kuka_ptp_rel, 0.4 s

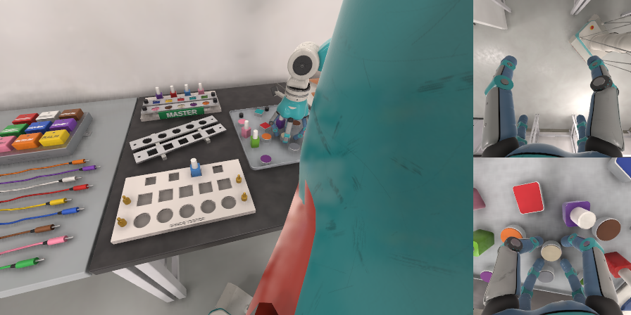R joints -24 61 -5 102 -123 68 -7, 211 -545 21, 1 1 -100, -97 -24 -1, 42, tips 0 -28 123, 28 0 123, 0 28 123, -27 0 124. L joints 92 99 -61 105 -64 111 -57, 349 442 527, 0 0 -100, 0 -100 0, 126, tips 0 73 123, 73 0 123, 0 -73 123, -73 0 123. Torso joints 500. Base. Head -60 45. Camera 117 -71 376, 35 -61 -71, -87 -50 0

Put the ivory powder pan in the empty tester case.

R: PTP_REL {A1 0.21, A2 -0.12, A3 -0.17, A4 -0.17, A5 -0.10, A6 0.00, A7 0.00}
R: GRIP(33.0)
R: SET_thumb({thumb_x 0.0, thumb_y 4.9, thumb_z 0.2})
R: SET_index({index_x -5.1, index_y 0.0, index_z 0.0})
R: SET_middle({middle_x 0.0, middle_y -5.2, middle_z 0.2})
R: SET_ring({ring_x 6.1, ring_y 0.0, ring_z -1.0})
